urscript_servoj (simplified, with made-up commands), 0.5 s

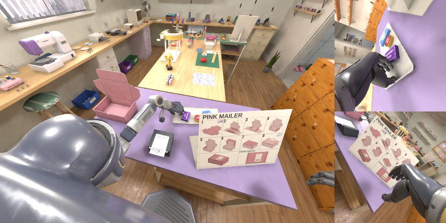R joints 102 74 -76 107 111 -74 -47, 377 -342 1011, 12 13 -98, 65 73 18, 60, tips 15 9 125, 21 84 126, 4 84 125, -13 85 121, -28 87 109. L joints 55 35 -56 79 56 -60 -70, 580 263 820, 38 14 -92, -52 85 -9, 23, tips 13 -28 124, 21 -67 126, 4 -65 125, -13 -66 121, -27 -68 110. Torso joints 570. Base. Head 32 48. Camera 98 40 1430, 57 36 -74, 53 -85 0
right: servoj([1.7744, 1.2844, -1.3298, 1.8673, 1.9429, -1.2889, -0.8125])
right: rq_move(96)
right: set_thumb([0.015, 0.009, 0.125])
right: set_index([0.021, 0.084, 0.126])
right: set_middle([0.004, 0.084, 0.125])
right: set_ring([-0.013, 0.085, 0.121])
right: set_little([-0.028, 0.087, 0.109])
left: servoj([0.9587, 0.6147, -0.9770, 1.3805, 0.9837, -1.0444, -1.2253])
left: rq_move(194)
left: set_thumb([0.013, -0.028, 0.124])
left: set_index([0.021, -0.067, 0.126])
left: set_middle([0.004, -0.065, 0.125])
left: set_ring([-0.013, -0.066, 0.121])
left: set_little([-0.027, -0.068, 0.110])
set_torso([0.570])
set_base([0.000, 0.000, 0.0000])
set_head([0.5612, 0.8388])

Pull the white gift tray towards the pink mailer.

right: servoj([1.7740, 1.2847, -1.3294, 1.8664, 1.9432, -1.2892, -0.8128])
right: set_little([-0.028, 0.086, 0.109])
left: servoj([1.0170, 0.6793, -0.9603, 1.4389, 1.0377, -1.2118, -1.1212])
left: rq_move(139)
left: set_thumb([0.019, -0.013, 0.125])
left: set_index([0.021, -0.073, 0.126])
left: set_middle([0.004, -0.073, 0.125])
left: set_ring([-0.013, -0.073, 0.121])
left: set_little([-0.027, -0.075, 0.110])
set_head([0.5594, 0.8392])
